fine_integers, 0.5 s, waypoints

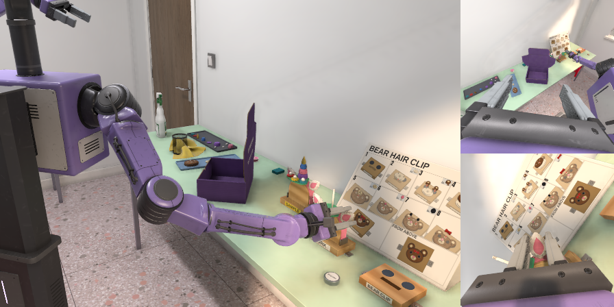R 204 -861 121, 64 -77 -4, -54 -40 -74, 31. L 434 112 639, 18 -87 -47, -98 -12 -15, 94. Base. Camera -789 -795 647, 91 26 -34, 27 -96 0
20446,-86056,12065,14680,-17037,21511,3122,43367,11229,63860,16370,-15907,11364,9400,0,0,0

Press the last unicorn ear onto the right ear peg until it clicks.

20692,-86079,11874,14985,-17104,21418,0,43676,11162,63745,16383,-15894,11324,9400,6,0,16
